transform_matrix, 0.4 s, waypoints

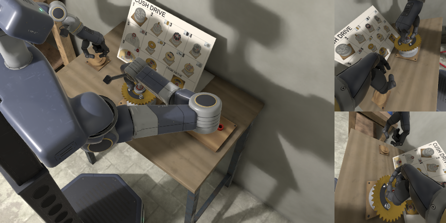R 376 46 127, 0 0 -100, 40 92 0, 2, tips 18 34 106, 19 58 108, 7 45 62, -10 42 56, -22 41 51. L 362 226 150, -16 -21 -97, -79 62 0, 6, tips 18 -31 106, 18 -62 108, 6 -43 74, -10 -40 66, -21 -39 60. Base. Camera -115 -685 1226, 39 40 -83, 72 -69 0
right matrix: -0.917 0.400 0.000 0.376 0.400 0.917 0.001 0.046 0.000 0.001 -1.000 0.127; gripper: 0.002; thumb: 0.018 0.034 0.106; index: 0.019 0.058 0.108; middle: 0.007 0.045 0.062; ring: -0.010 0.042 0.056; little: -0.022 0.041 0.051
left matrix: -0.597 -0.787 -0.158 0.362 -0.759 0.617 -0.209 0.226 0.262 -0.005 -0.965 0.150; gripper: 0.006; thumb: 0.018 -0.031 0.106; index: 0.018 -0.062 0.108; middle: 0.006 -0.043 0.074; ring: -0.010 -0.040 0.066; little: -0.021 -0.039 0.060
base: 0.000 0.000 0.000

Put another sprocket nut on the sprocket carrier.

right matrix: -0.914 0.406 0.002 0.375 0.406 0.914 0.001 0.046 -0.001 0.001 -1.000 0.115; gripper: 0.000; thumb: 0.018 0.040 0.103; index: 0.020 0.052 0.105; middle: 0.007 0.044 0.063
left matrix: -0.597 -0.787 -0.157 0.362 -0.759 0.617 -0.208 0.225 0.261 -0.005 -0.965 0.151; thumb: 0.018 -0.031 0.107
